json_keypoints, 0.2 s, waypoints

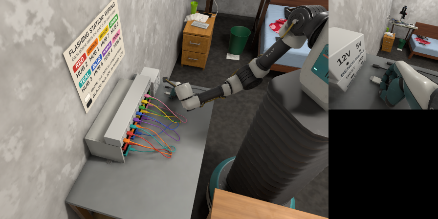R 379 -504 796, 32 -31 -90, -70 -71 0, 0, tips 18 37 106, 19 52 107, 7 44 65, -10 41 58, -22 41 52. Base. Camera 779 344 1768, -25 -60 -76, -92 39 0
{"arm": {"points": [340.7, -466.6, 903.1, 386.0, -496.4, 795.6, 372.0, -510.7, 795.5], "thumb": [18.2, 37.3, 105.7], "index": [19.1, 52.5, 107.1], "middle": [6.5, 44.0, 64.5], "ring": [-10.0, 41.1, 57.7], "little": [-21.7, 40.8, 52.3]}, "base": [0.0, 0.0, 0.000]}

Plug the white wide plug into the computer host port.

{"arm": {"points": [339.8, -466.5, 901.3, 384.5, -495.6, 793.4, 370.5, -509.9, 793.3], "thumb": [20.2, 56.1, 93.5], "index": [23.2, 35.5, 94.9], "middle": [6.5, 45.0, 63.2], "ring": [-10.0, 41.6, 56.6], "little": [-21.7, 41.5, 50.7]}, "base": [0.0, 0.1, 0.000]}
